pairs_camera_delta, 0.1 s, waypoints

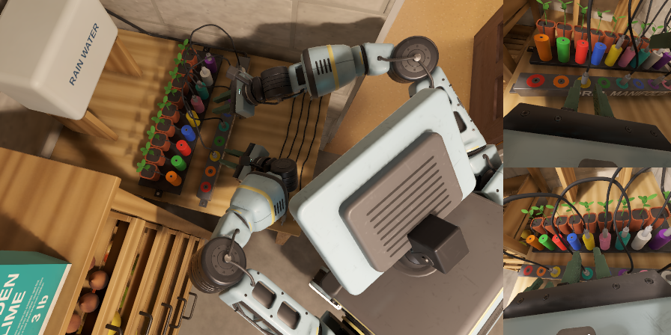R -97 -177 974, -76 14 63, 3 -97 26, 24. L -75 -31 1010, -77 -25 59, 45 -87 22, 24. Base. Camera 1030, -5 -26 -96

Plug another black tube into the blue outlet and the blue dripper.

R: position x=+28 y=-6 z=-16 rotation rx=-0.1 ry=+2.7 rz=-4.5 | L: position x=+12 y=-3 z=-5 rotation rx=-1.7 ry=+3.7 rz=+1.6 | base forward=+0 left=+0 turn_left=+0.0
